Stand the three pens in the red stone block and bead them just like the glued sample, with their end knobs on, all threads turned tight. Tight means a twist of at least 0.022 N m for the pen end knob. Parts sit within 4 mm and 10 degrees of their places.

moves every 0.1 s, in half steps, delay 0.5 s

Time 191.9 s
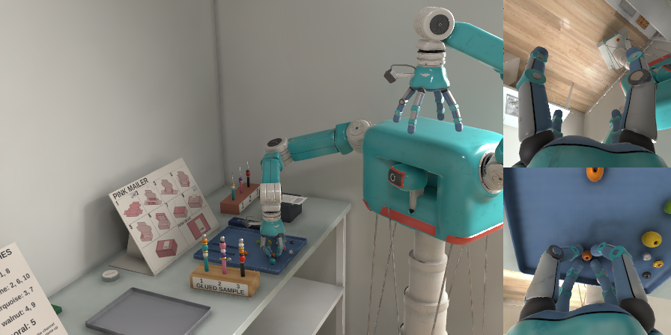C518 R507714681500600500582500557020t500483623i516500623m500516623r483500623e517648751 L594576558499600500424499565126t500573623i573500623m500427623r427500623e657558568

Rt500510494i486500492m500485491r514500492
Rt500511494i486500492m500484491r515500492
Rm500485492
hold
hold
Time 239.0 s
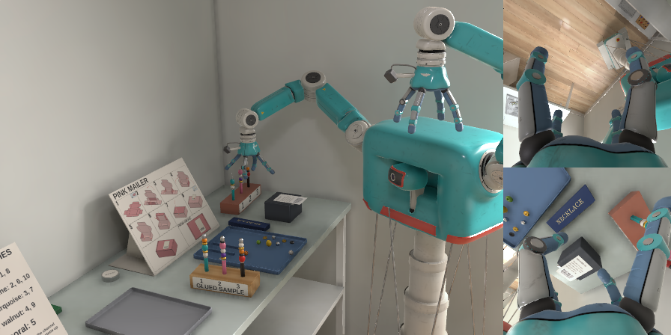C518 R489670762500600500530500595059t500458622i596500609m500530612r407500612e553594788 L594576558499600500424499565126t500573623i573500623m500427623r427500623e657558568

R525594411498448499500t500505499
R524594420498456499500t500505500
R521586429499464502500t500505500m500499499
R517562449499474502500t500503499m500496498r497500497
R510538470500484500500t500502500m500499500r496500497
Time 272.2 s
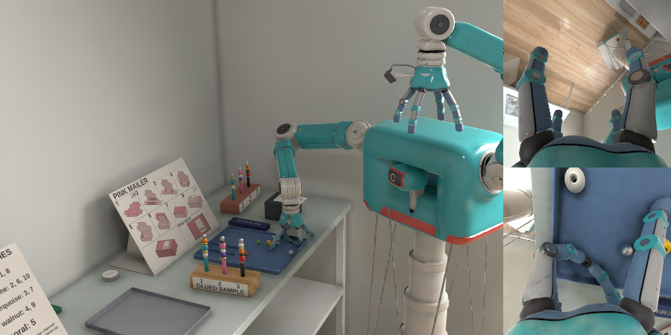C518 R524719706500600500445500584012t500487610i594500610m500512610r409500613e527640774 L594576558499600500424499565126t500573623i573500623m500427623r427500623e657558568

R503478503t500501500i495500504m500498500r504500503
R501454503i496500503m500498499r500500499
R497432508500502500500i497500502r498500499
R486416531500516500500i500500499
R472410558500532500500t500502499i500500499
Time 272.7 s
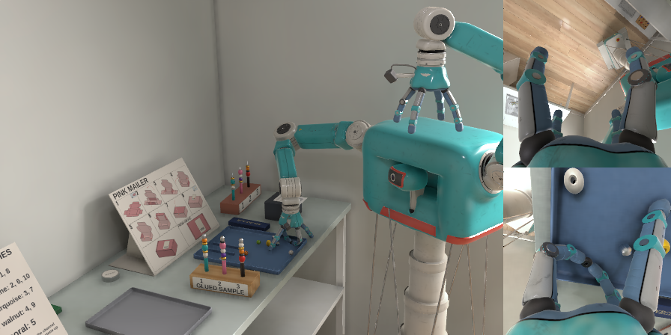C518 R524719706500600500445500584012t500487610i593500612m500512610r412500615e527639774 L594576558499600500424499565126t500573623i573500623m500427623r427500623e657558568

R462410582500544500500i499500500r497500498
R456416595500554500500
R452422600500562500500
R453430605501566498500
R454442603501568498500
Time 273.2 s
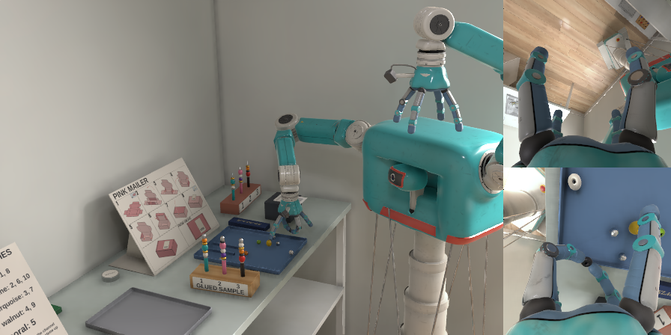C518 R523705709500600500450500586013t500487611i586500616m500512611r413500616e529629778 L594576558499600500424499565126t500573623i573500623m500427623r427500623e657558568

R454452601502568501500
R455462599502568501500e537468504
R455470599500570500500
R455476599500570500500
R454484601502568501500
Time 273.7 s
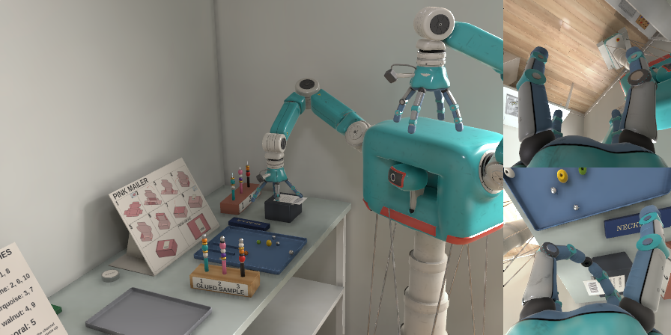C518 R511684734500600500499500600012t500487611i586500616m500512611r411500614e549598787 L594576558499600500424499565126t500573623i573500623m500427623r427500623e656558568

R455490599502568501500
R455494599503568499500
R452496606503568499500
R448498613502564501500
R447498615501554503500
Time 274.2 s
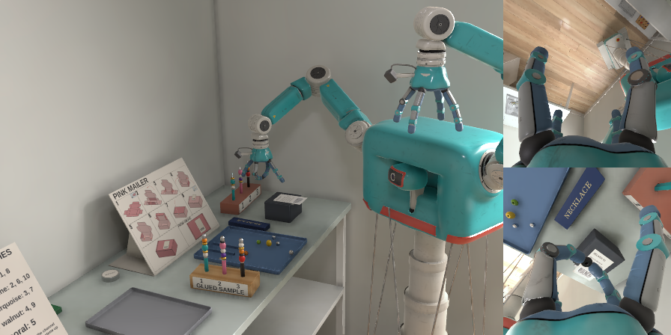C518 R499674761500600499560501580012t500487611i586500616m500512611r411500614e559589788 L594575558499600500424499565126t500573623i573500623m500427623r427500623e657558568

R452498606502542501500
R465498581502530501500
R477498549502518501500
R490496524
hold
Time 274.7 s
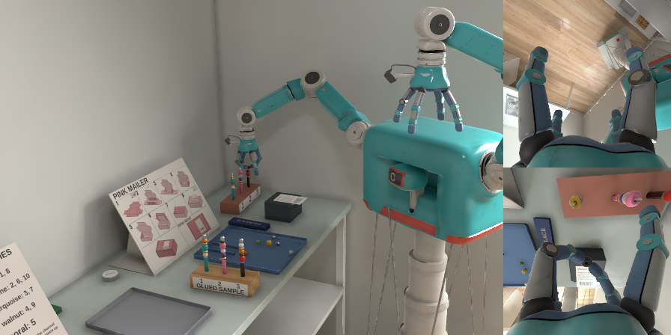C518 R486673790500600499596500529012t500487611i586500616m500512611r410500614e554594788 L594576558499600500424499565126t500573623i573500623m500427623r427500623e657558568

R499496502
hold
hold
hold
hold
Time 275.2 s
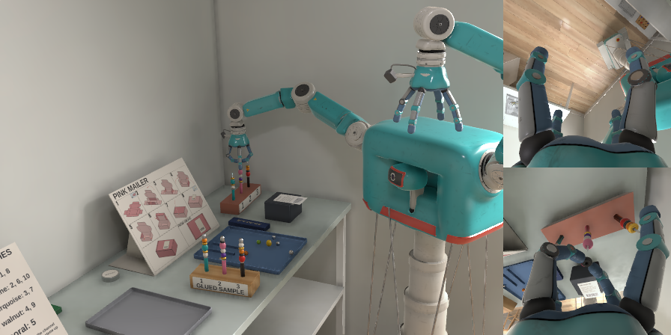C518 R478673808500600500600500505012t500487611i586500616m500512611r411500614e546604788 L594576558499600500424499565126t500573623i573500623m500427623r427500623e657558568

R499510502
R499522504
R501524503
R501516503
R502512501
R502510501
hold
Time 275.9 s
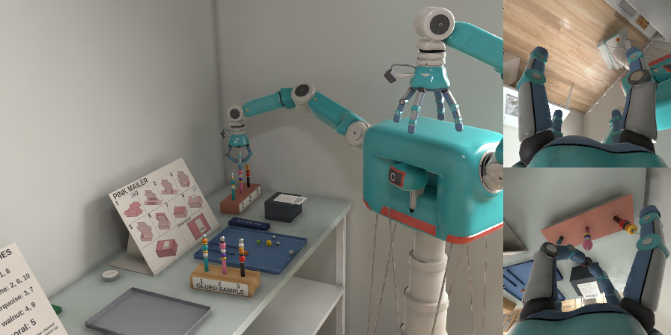C518 R478674808500600500600500505012t500487611i586500616m500512611r410500614e545605788 L594575558499600500424499565126t500573623i573500623m500427623r427500623e657558568

hold
hold
hold
hold
hold
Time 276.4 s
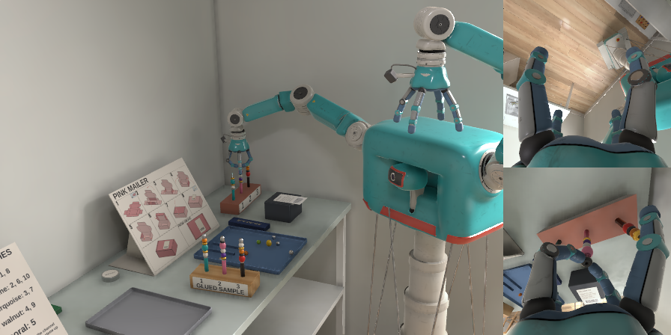C518 R478679809500600500600500505012t500487611i586500616m500512611r410500614e544607788 L594576558499600500424499565126t500573623i573500623m500427623r427500623e657558568

R500506500
R497512501
hold
hold
hold
hold
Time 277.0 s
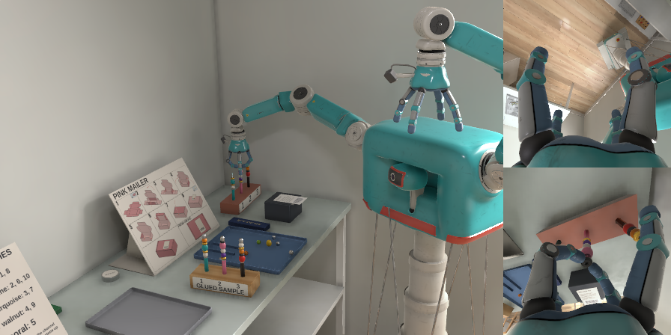C518 R478679809500600500600500505012t500487611i586500616m500512611r410500614e544607788 L594576558499600500424499565126t500573623i573500623m500427623r427500623e657558568

hold
Rt500501499m500499499
Rt500501500m500499500
Rt500498500m500501500
Rt500497500m500503500
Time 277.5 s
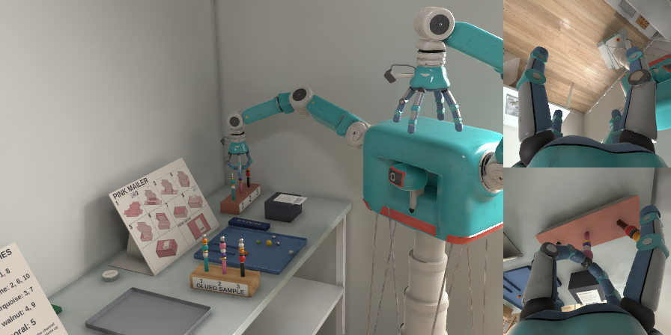C518 R477681809500600500600500505012t500487611i586500616m500512611r410500614e544608788 L594576558499600500424499565126t500573623i573500623m500427623r427500623e657558568

Rt500495500m500504500
Ri501500500m500504500
Ri505500497m500503500r497500497
Ri507500495m500502500r495500496
R500496500i507500494m500502500r496500497
R500492500i506500495r494500495
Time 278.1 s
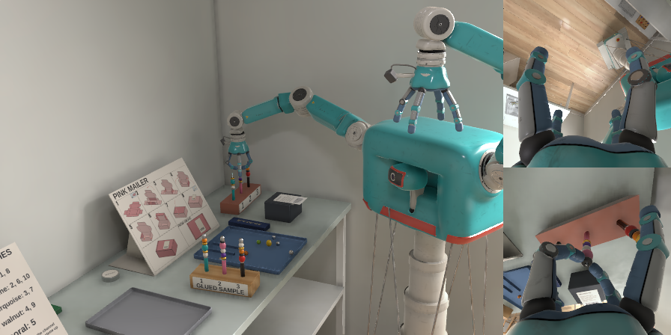C518 R477681809500600500600500505015t500485611i586500616m500514611r410500614e544608788 L594576558499600500424499565126t500573623i573500623m500427623r427500623e657558568

R500478500r497500497
R502456501r497500497
R502448501i502500499
R502454501
R500470500
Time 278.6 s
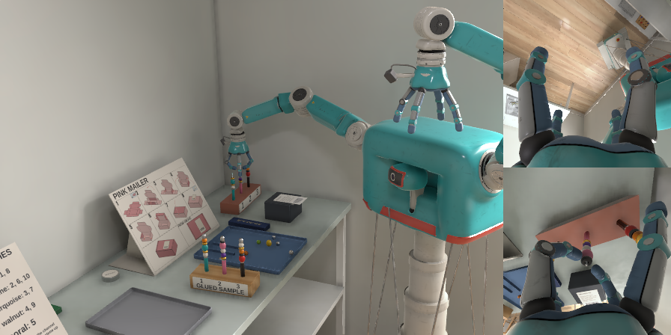C518 R477681809500600500600500505023t500482611i592500612m500518611r408500612e544608788 L594576558499600500424499565126t500573623i573500623m500427623r427500623e657558568

hold
R500496500
hold
hold
Rt500498502i499500501m500502502r501500501
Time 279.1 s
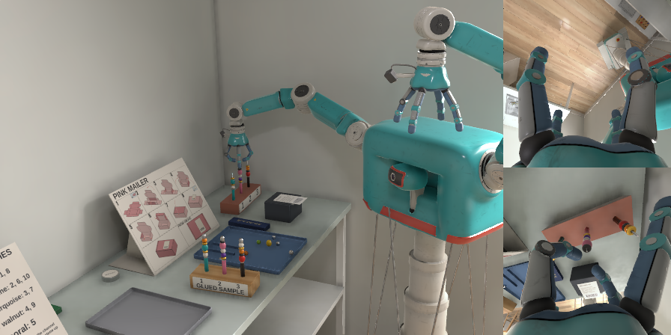C518 R477671809500600500600500505024t500481611i597500608m500519611r404500609e545605788 L594576558499600500424499565126t500573623i573500623m500427623r427500623e657558568

Rt500487510i493500506m500513510r507500506
Rt500468515i485500511m500533515r515500511
Rt500456511i480500513m500546511r520500513
Rt500460503i482500510m500542503r518500510
Rt500475497m500526497
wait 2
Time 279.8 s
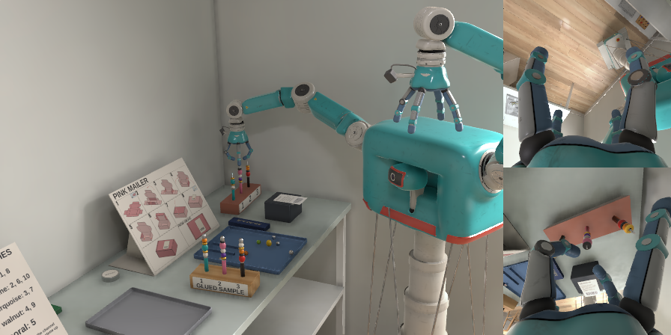C518 R477670809500600500600500505038t500474617i593500611m500525617r407500611e545604788 L594576558499600500424499565126t500573623i573500623m500427623r427500623e657558568

hold
R502498486t500510500i491500500m500492500r509500500
R503498465500498500500t500513500i487500500m500488500r513500500
R505496432500494500500t500512500m500489500r512500500
R507496403500490500500t500507500i490500500m500490500r511500500
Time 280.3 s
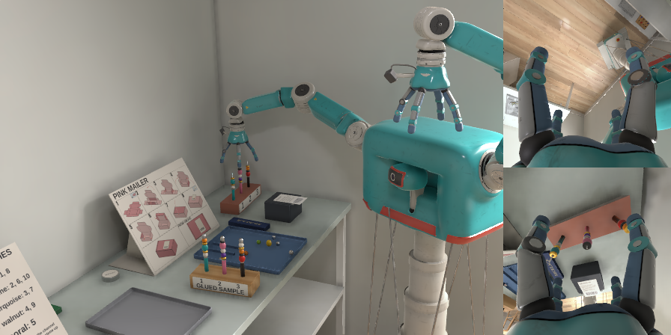C518 R477670809500600500600500505126t500428623i574500623m500572624r427500623e545604788 L594576558499600500424499565126t500573623i573500623m500427623r427500623e657558568

R509498383499486502500t500505500i489500500m500489500r512500500
R510498375498484499500t500504500i489500500m500489500r512500500
R509498370498484499500t500505500i489500500m500490500r511500500
R507502370498482499500t500506500i489500500m500489500r512500500
R509506370500482500500t500508500i488500500m500489500r512500500
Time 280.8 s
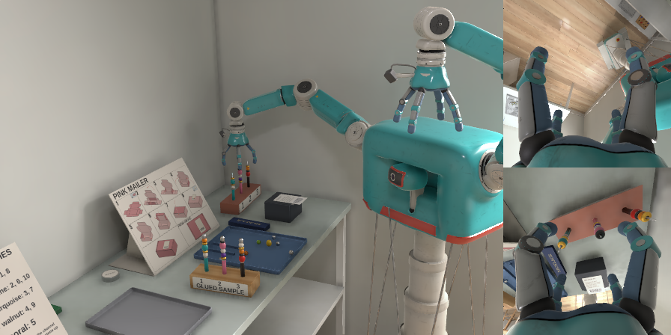C518 R478670798500600500600500508107t500441623i561500623m500561624r440500623e547602788 L594575558499600500424499565126t500573623i573500623m500427623r427500623e657558568

R509512370500482500500t500508500i488500500m500489500r512500500
R508518372498482499500t500509500i488500500m500488500r512500500
R508526374498482499500t500508500i488500500m500487500r512500500e449554475
R509536377500482500500t500511500i487500500m500487500r513500500
R508542379500482500500t500512500i487500500m500487500r513500500
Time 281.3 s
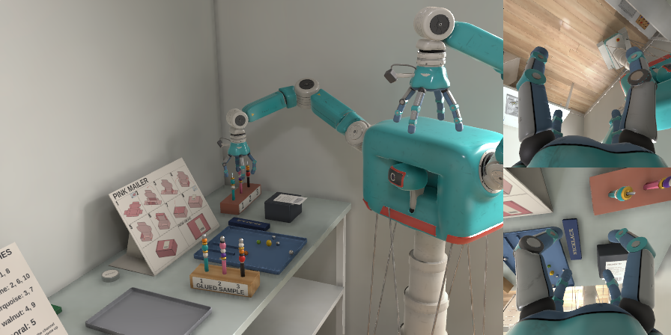C518 R480671764500600500597500523083t500449623i545500623m500545624r456500623e547600787 L594576558499600500424499565126t500573623i573500623m500427623r427500623e657558568

R509550383498482499500t500513500i487500500m500487500r511500500
R508556385497484501500t500513499i494500499m500493499r506500499
R510562387499488502500t500513499i494500499m500494499r504500499
R508566393500490500500t500502499i495500498m500495498r505500498
R507564401500492500500t500501499i492500498m500492498r507500498
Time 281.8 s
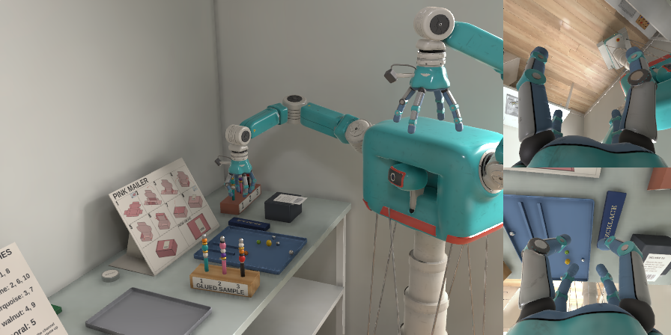C518 R481678729500600500592500539052t500463624i528500624m500528624r474500624e534614781 L594576558499600500424499565126t500573623i573500623m500427623r427500623e657558568

R507560414500494500500t500504500i499500500m500499500r501500500
R505544439t500503501
R504526463499498502500t500503501
R503510484i499500500m500499500r501500500
Rt500503498i496500498m500495498r504500498
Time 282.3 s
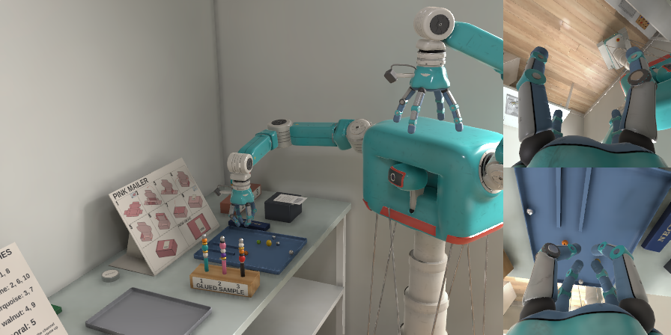C518 R483695699500600500586500550026t500478623i517500622m500517623r484500622e520632763 L594576558499600500424499565126t500573623i573500623m500427623r427500623e657558568

Rt500502499i499500499m500498499r501500499
Rt500502500i502500501m500502501r498500501
hold
hold
hold
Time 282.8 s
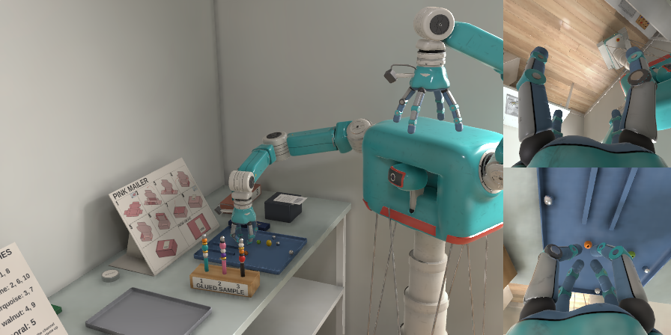C518 R484704686500600500585500552021t500481623i515500622m500515623r485500622e516641751 L594576558499600500424499565126t500573623i573500623m500427623r427500623e657558568

hold
R502510501
R503524503
R503538503
R503544503
R502534501
R502520501t500504500i496500500m500496500r504500500
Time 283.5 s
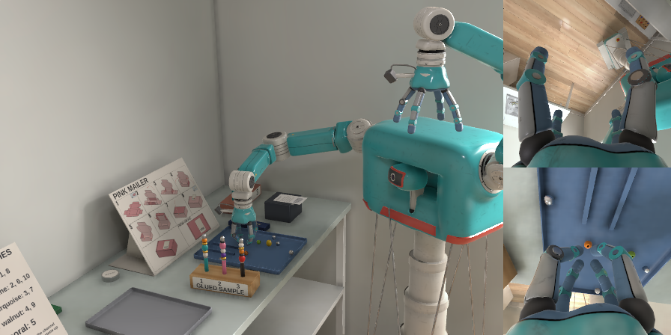C518 R484704686500600500585500552019t500484623i516500623m500516623r484500623e516641751 L594576558499600500424499565126t500573623i573500623m500427623r427500623e657558568

R502508501i495500500m500495500r505500500
Rt500505500i495500500m500494500
Rt500505500i495500500m500494500r505500500
Rt500502499i496500498m500495498r504500498
Rt500506496i490500494m500490494r510500494
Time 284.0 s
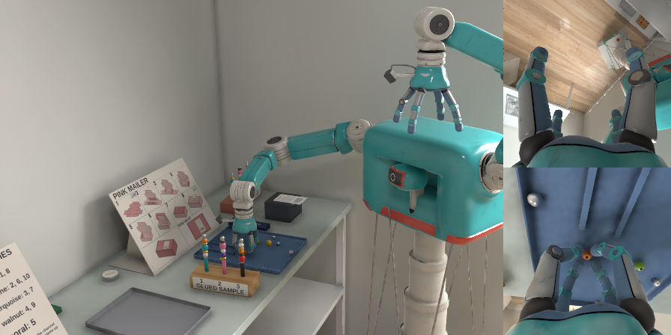C518 R484713687500600500585500552020t500484623i516500623m500516623r484500623e516646750 L594576558499600500424499565126t500573623i573500623m500427623r427500623e657558568

Rt500509494i485500491m500485490r515500491
Rt500510494i485500491
Rt500509495i486500492
hold
hold
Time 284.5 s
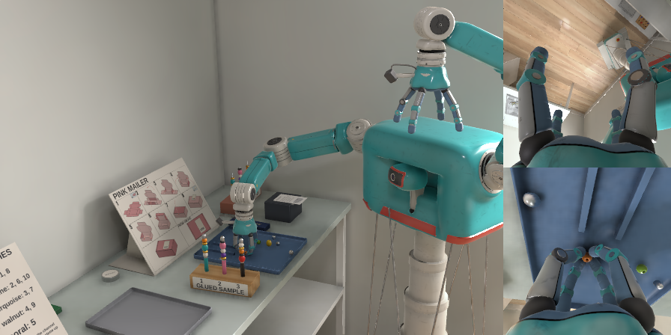C518 R484715687500600500585500552012t500487624i513500624m500513625r487500624e516646750 L594576558499600500424499565126t500573623i573500623m500427623r427500623e657558568

R500482500
R501464503
R500438506
R498418518500502500500
R494408544500506500500
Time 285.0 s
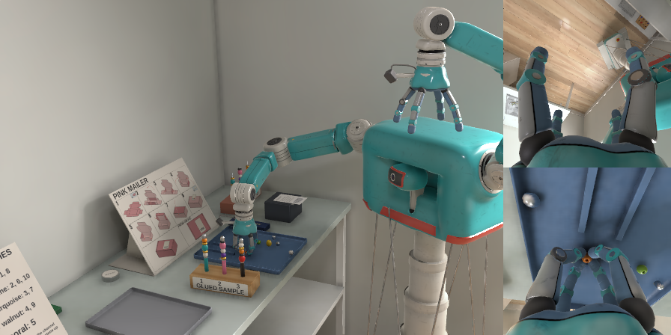C518 R484715687500600500585500552010t500488622i512500623m500512623r488500623e516647750 L594576558499600500424499565126t500573623i573500623m500427623r427500623e657558568

R491408573500510500500
R487412590501512498500
R486418601501512498500
R486426605500514500500
R485432609500518500500
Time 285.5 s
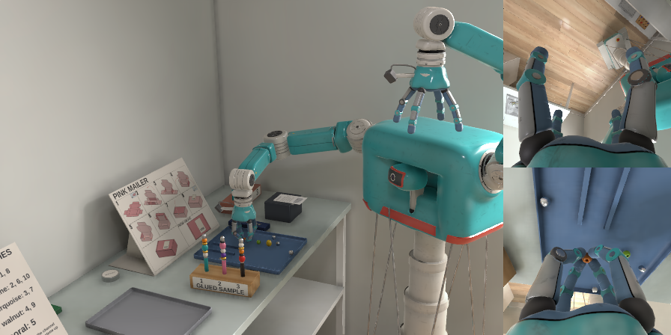C518 R483701690499600500586501551010t500488622i512500623m500512623r488500623e516641753 L594576558499600500424499565126t500573623i573500623m500427623r427500623e657558568

R486442613500520500500
R484452619500520500500
R483464623500520500500
R482476625501520498500
R482484627501520498500
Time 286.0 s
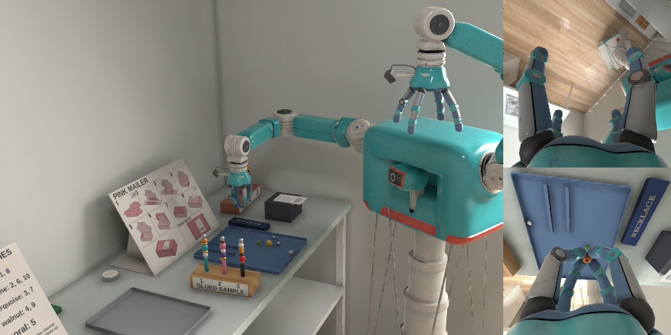C518 R480679715499600500591501541010t500488622i512500623m500512623r488500623e524624771 L594576558499600500424499565126t500573623i573500623m500427623r427500623e657558568

R482490627502520501500
R483496627502520501500
R484498625500518500500
R484498619500514500500
R486496605502510501500
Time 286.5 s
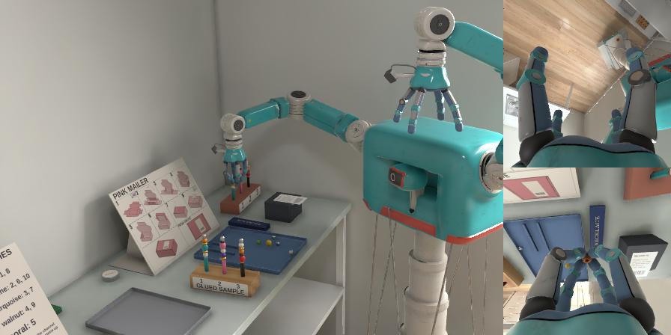C518 R476669748500600500597500523010t500488622i512500623m500512623r488500623e537610783 L594576558499600500424499565126t500573623i573500623m500427623r427500623e657558568

R490498575502506501500
R493498546500504500500
R498498520
R500498506
hold
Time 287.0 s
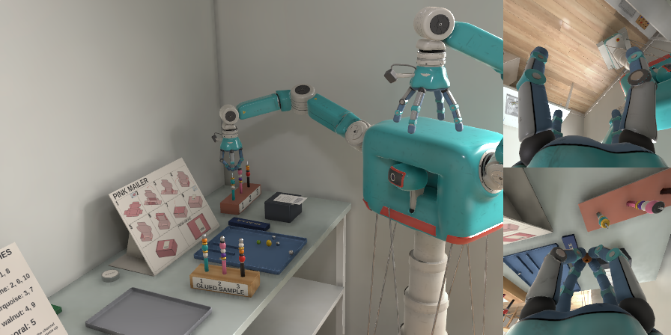C518 R471668781500600500600500507010t500488622i512500623m500512623r488500623e543606786 L594575558499600500424499565126t500573623i573500623m500427623r427500623e657558568

hold
hold
hold
hold
R502512501
R504526501
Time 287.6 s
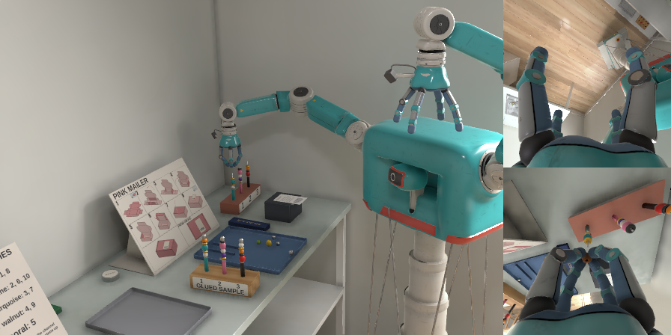C518 R470668790500600500600500504010t500488622i512500623m500512623r488500623e542607786 L594576558499600500424499565126t500573623i573500623m500427623r427500623e657558568

R504528501
R504522501i486499492m500487493r514499492
R502518501
R501514503
hold
R502500501
hold
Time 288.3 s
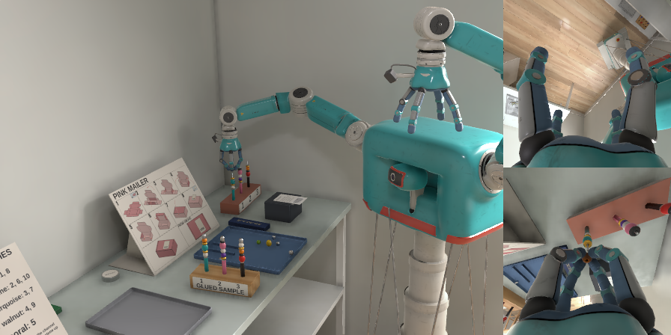C518 R470673790500600500600500505010t500488622i512500623m500512623r488500623e542608786 L594576558499600500424499565126t500573623i573500623m500427623r427500623e657558568

hold
R499504502
R497510501
R498514499
R498512499
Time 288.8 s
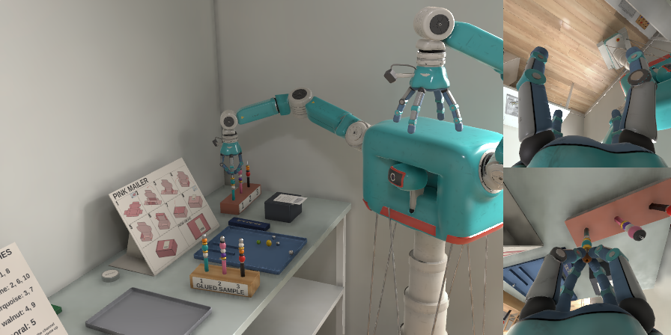C518 R471676790500600500600500505010t500488622i512500623m500512623r488500623e542609786 L594576558499600500424499565126t500573623i573500623m500427623r427500623e657558568

R500506500
hold
hold
hold
Rt500505498i493499497m500493497r507499497
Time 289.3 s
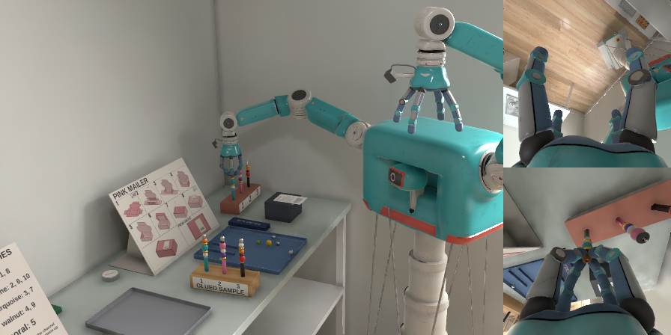C518 R470679790500600500600500505010t500488622i512500623m500512623r488500623e541610786 L594576558499600500424499565126t500573623i573500623m500427623r427500623e657558568

Rt500499500i499500500m500499500r501500500
Rt500498500i501500500m500501500r499500500
Rt500497500i503500500m500503500r497500500
Rt500497499i503500499m500503499r497500499
hold
Rt500499500i503500500m500503500r497500500
Rt500499500
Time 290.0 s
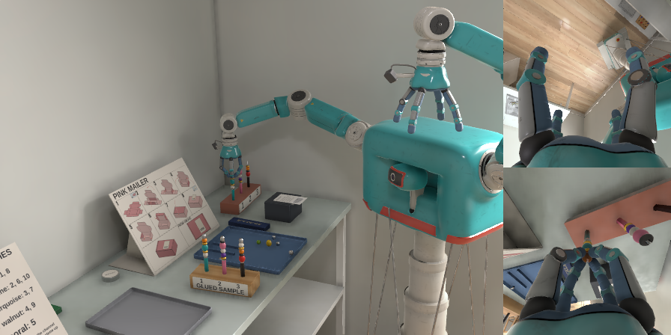C518 R470680790500600500600500505012t500488623i512500623m500512623r488500623e541611786 L594576558499600500424499565126t500573623i573500623m500427623r427500623e657558568

R500494500t500499501
R500488500
R502472501
R503448499
R510444482500498500500t500505500i495500500m500495500r504500500
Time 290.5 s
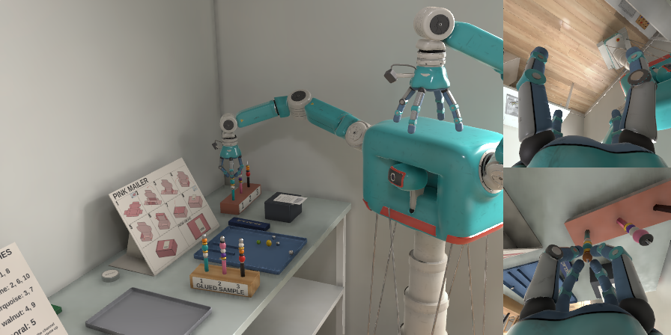C518 R470680790500600500600500505019t500484622i516500623m500516623r484500622e541611786 L594576558499600500424499565126t500573623i573500623m500427623r427500623e657558568

R522458459
R538478430500494500500t500505500m500495500r504500500
R550490405500492500500t500505500i495500500m500495500r505500500
R558496387500492500500i496500500r505500500
R562498381498490499500t500503499i495500498m500495498r504500498
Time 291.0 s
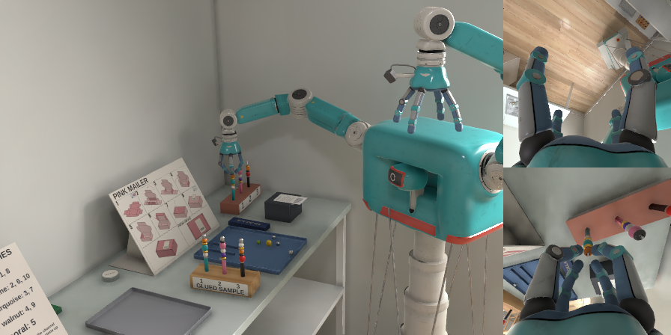C518 R470674790500600500600500504021t500483623i517500623m500517623r483500623e542609786 L594576558499600500424499565126t500573623i573500623m500427623r427500623e657558568

R562502381498488499500t500501500i498500500m500498500r502500500e509492503
R563506380498488499500
R562512381498488499500
R562520383499488497500
R561528385500488500500
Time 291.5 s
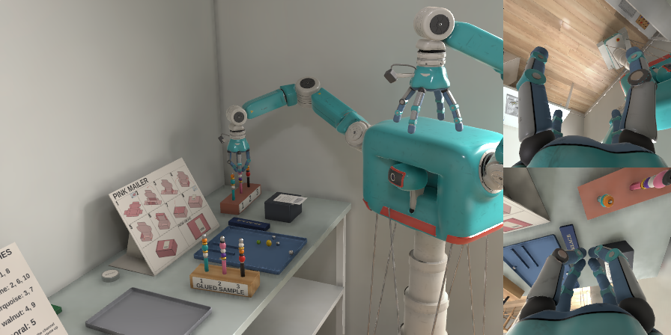C518 R480668769500600501600500510008t500490623i511500623m500511623r489500623e549598787 L594575558499600500424499565126t500573623i573500623m500427623r427500623e657558568

R558538387500490500500
R557546390498490499500
R557554392498490499500
R555562398500492500500
R551570401500492500500e436596426
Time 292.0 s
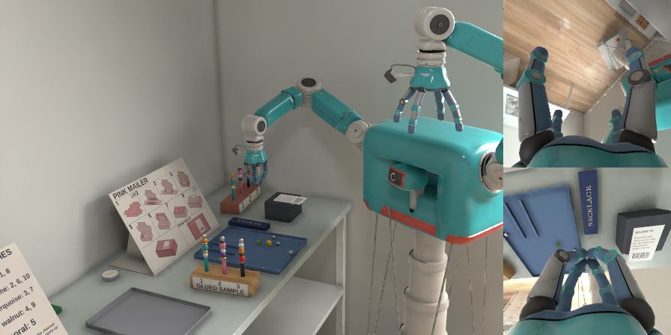C518 R497671737500600500598500521005t500491623i509500623m500509623r490500623e546600787 L594576558499600500424499565126t500573623i573500623m500427623r427500623e657558568

R550572407500494500500
R547570414498496499500
R537558432498496499500
R525538456
R514520475
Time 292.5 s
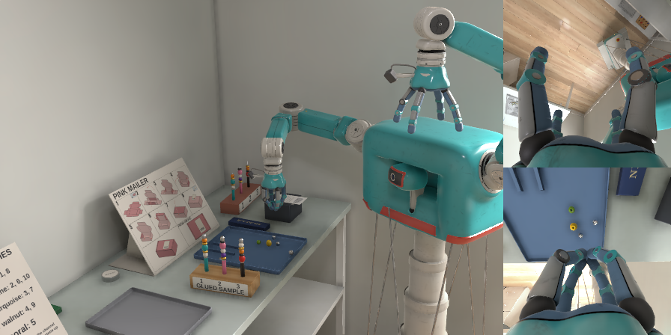C518 R511685707500600500595500530005t500491623i509500623m500509623r490500623e529623777 L594576558499600500424499565126t500573623i573500623m500427623r427500623e657558568

hold
hold
hold
hold
R502498501
